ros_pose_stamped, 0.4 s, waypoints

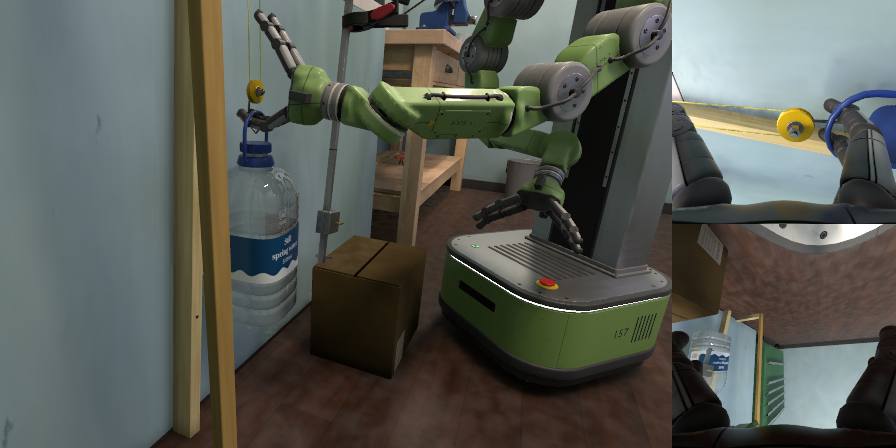R 243 126 374, 64 35 -69, -48 88 0, 126, tips 19 -101 127, 18 103 129, -18 103 128, -18 -102 129. L 791 4 660, 70 -70 14, 10 -10 -99, 126, tips 18 52 148, 18 -105 126, -18 -105 127, -18 51 143. Camera 922 765 657, -35 -89 -31, -94 35 4
right_pose: {position: {x: 0.2433, y: 0.1256, z: 0.3740}, orientation: {x: -0.228, y: 0.890, z: 0.099, w: 0.382}}
right_gripper: {position: 0.1261}
right_thumb: {thumb_x: 0.0186, thumb_y: -0.1013, thumb_z: 0.1269}
right_index: {index_x: 0.0184, index_y: 0.1025, index_z: 0.1288}
right_middle: {middle_x: -0.0184, middle_y: 0.1025, middle_z: 0.1284}
right_ring: {ring_x: -0.0184, ring_y: -0.1022, ring_z: 0.1286}
left_pose: {position: {x: 0.7911, y: 0.0041, z: 0.6604}, orientation: {x: -0.251, y: 0.606, z: -0.698, w: 0.288}}
left_gripper: {position: 0.1261}
left_thumb: {thumb_x: 0.0183, thumb_y: 0.0524, thumb_z: 0.1480}
left_index: {index_x: 0.0184, index_y: -0.1054, index_z: 0.1265}
left_middle: {middle_x: -0.0184, middle_y: -0.1046, middle_z: 0.1268}
left_ring: {ring_x: -0.0184, ring_y: 0.0507, ring_z: 0.1426}

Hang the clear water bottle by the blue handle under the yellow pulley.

right_pose: {position: {x: 0.2432, y: 0.1255, z: 0.3744}, orientation: {x: -0.228, y: 0.890, z: 0.099, w: 0.383}}
right_thumb: {thumb_x: 0.0186, thumb_y: -0.1014, thumb_z: 0.1268}
right_index: {index_x: 0.0184, index_y: 0.1024, index_z: 0.1288}
right_middle: {middle_x: -0.0184, middle_y: 0.1032, middle_z: 0.1276}
right_ring: {ring_x: -0.0184, ring_y: -0.1020, ring_z: 0.1282}
left_pose: {position: {x: 0.7911, y: 0.0046, z: 0.6653}, orientation: {x: -0.250, y: 0.606, z: -0.697, w: 0.289}}
left_thumb: {thumb_x: 0.0189, thumb_y: 0.0460, thumb_z: 0.1486}
left_index: {index_x: 0.0184, index_y: -0.1052, index_z: 0.1269}
left_middle: {middle_x: -0.0184, middle_y: -0.1050, middle_z: 0.1264}
left_ring: {ring_x: -0.0184, ring_y: 0.0397, ring_z: 0.1431}
